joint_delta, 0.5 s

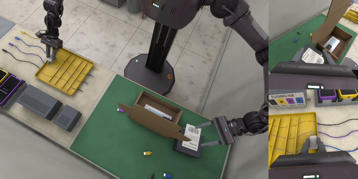R joints 11 91 -46 95 -16 -2 -90, 499 -516 36, 63 3 -78, 5 -100 0, 27. L joints 24 70 -12 82 -70 19 -141, 552 400 178, 48 -58 -66, -77 -64 0, 65. Torso joints 748. Base. Camera 779 145 910, -35 -13 -93, -46 89 5

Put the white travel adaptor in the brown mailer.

R500539497533505502527495 L499501501500500501500500 B500500500
